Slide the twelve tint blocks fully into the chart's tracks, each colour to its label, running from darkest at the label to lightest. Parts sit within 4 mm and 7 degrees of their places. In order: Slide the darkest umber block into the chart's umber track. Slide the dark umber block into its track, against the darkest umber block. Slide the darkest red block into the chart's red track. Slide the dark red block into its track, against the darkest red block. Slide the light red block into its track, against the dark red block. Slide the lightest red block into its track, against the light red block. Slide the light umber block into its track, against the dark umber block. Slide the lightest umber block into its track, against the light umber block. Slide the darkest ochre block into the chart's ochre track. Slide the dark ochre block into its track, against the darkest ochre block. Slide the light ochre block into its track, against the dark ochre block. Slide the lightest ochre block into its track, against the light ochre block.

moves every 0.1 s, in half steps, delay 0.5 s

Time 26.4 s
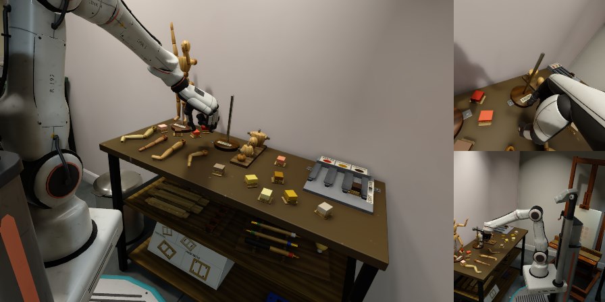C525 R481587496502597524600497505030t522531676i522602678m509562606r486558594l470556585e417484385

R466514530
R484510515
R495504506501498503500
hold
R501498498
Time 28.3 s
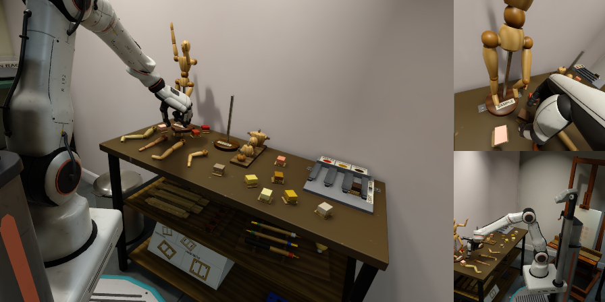C525 R454594518495596527598500519030t522531676i522602678m509562606r486558594l470556585e414488398

R500510500t499503500i499495500
R499502497501502498500t500506500i500494500
R499500497i501494500
R500498500500500500500t500505500i500494500
R501498498t499505500i500494500
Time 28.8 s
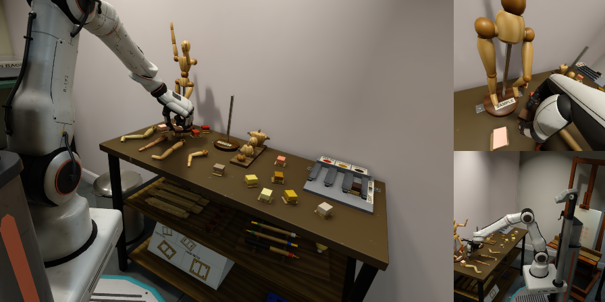C525 R456599519495596527598501518022t522535677i522596678m509562606r486558594l470556585e415489400

Rt500501499i500498499
Rt501509497i502491497m500500498r500500498l500500498
R501496498t502517495i503483494m500499495r500500496l501500496
R501484498t502523493i503479492r500500496
R506470492i503479493m500500495r500500496l501501496
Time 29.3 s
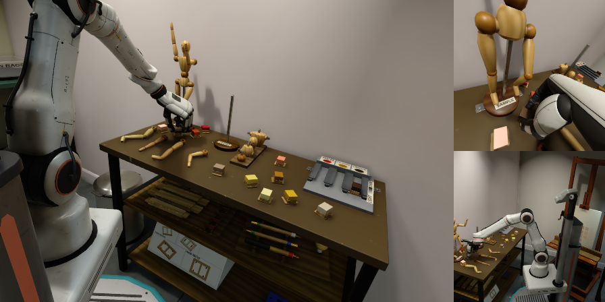C525 R456599519495596527598500517012t522541677i522588679m509562606r486558594l470556585e415489401

R523458471500504500500m500500495r500500496l501501496
R544452450500506500500r500500496
R564460437500508500500m500500496r500501496l500501497
R576472435500510500500m500500496r500501496l500501497
R585480434500512500500
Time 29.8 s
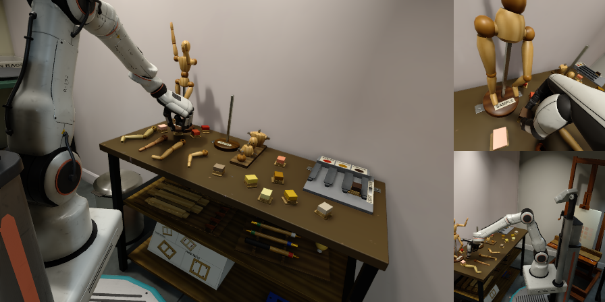C525 R456598519495596527598500517009t521543676i522586678m509561602r486557590l470556581e415489401

R587480435500512500500m500500496r499501496l500501497
R588480438498512499500m500500496l500501497
R585482439498512499500
R588482438499512497500m500501497r500502498l500501498
R587484440499512497500
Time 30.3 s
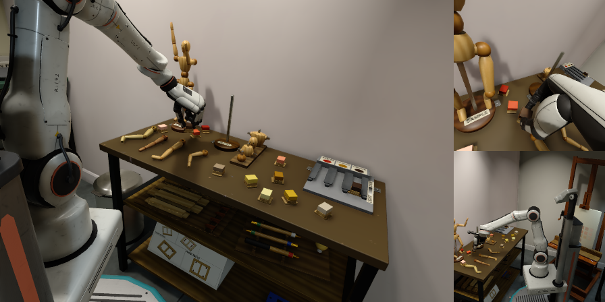C525 R471588505497596528599500511009t521543676i522586678m509562595r486558584l470558576e416485389

R589484441499514497500
R589486441498514499500
R588488442498512499500
R590492442499512497500
R591494440501512498500
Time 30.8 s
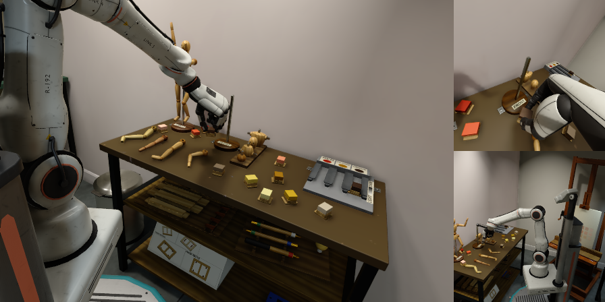C525 R495583488500596528600500500009t521543676i522586678m509562590r486560580l469559572e417483381

R590496442501512498500
R590498442499514497500
R590502443499514497500
R591504446499512497500
R591508446499512497500
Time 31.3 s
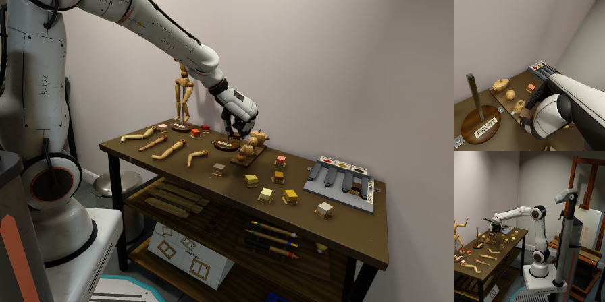C525 R519581471502596528599501489009t521543676i522586678m509563589r486560580l469560572e420483379

R591510446499512497500
R591510446499512497500
R593510445499512497500
R592512447499514497500
R592512447499514497500
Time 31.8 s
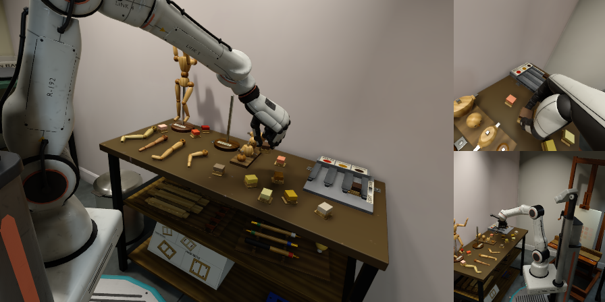C525 R544581455505596528598501478009t521543676i522586678m509563589r486560580l469560572e428485381

R591514446499512497500t503521494m500501500r499501499
R590514448499512497500
R592514447499512497500
R591514449500512496500
R591516449500512496500
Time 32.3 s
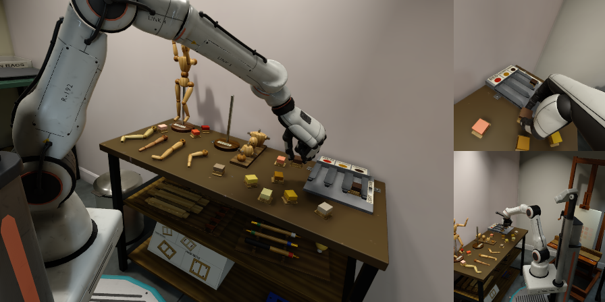C525 R569585440508596526595501468009t521543676i522586678m509563589r486560580l469560572e442489384

R584518454499512497500
R577520460499512497500
R549522477
R524522492
R509514500499502497500
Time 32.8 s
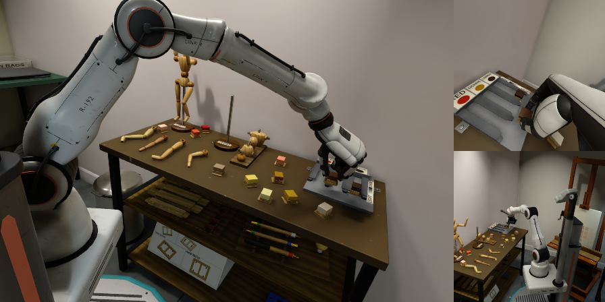C525 R594589425510596525591501458010t522543676i522586678m509564589r485561579l469560572e459499385

hold
R499498502
R497498501501500498500
hold
hold
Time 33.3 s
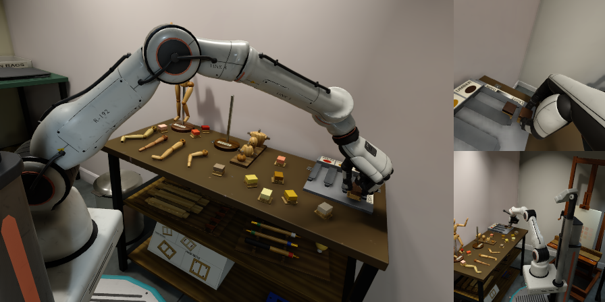C525 R608595417512596524588501453010t522543676i522586678m509564589r485561579l469560572e472509385

hold
hold
hold
R497498501
hold
R497498501
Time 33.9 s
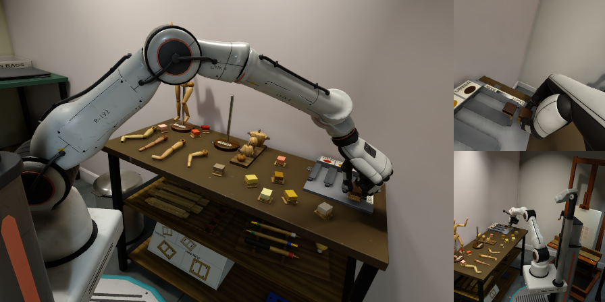C525 R608595418513596524588500452010t522543676i522586678m509564589r485561579l469560572e472509385

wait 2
R498504499
R501510503
R506512512
R509510522
R513506528
R514502531
R514502531
R513502528
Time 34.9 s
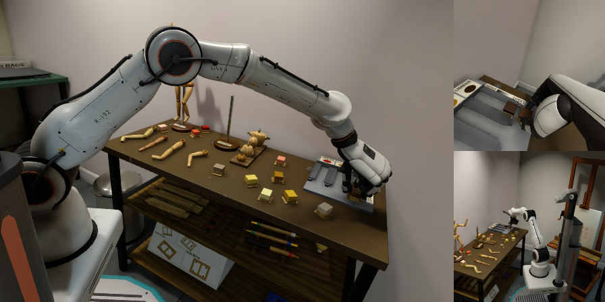C525 R609597418513596525588500452010t522543676i522586678m509564589r485561579l469560572e472509386

R509502522
R505502513
hold
hold
R497502501
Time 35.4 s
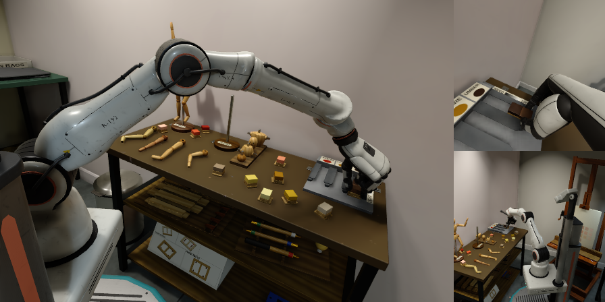C525 R613597426513596524588500452010t522543676i522586678m509564589r485561579l469560572e476515389

hold
Rt502516496i502484495
Rt501505499i501494499
R497500501t500499500i500501500
Rt500499500i500501500
Rt500498500i500502500
Rt500498500i500502500
R497494501t500494500i500507500m500499502r500499502l500499502
R496482500t499489500i499512499m500501506
R488468503500496500500t500491500i499511500m500499506r500497509l501497507
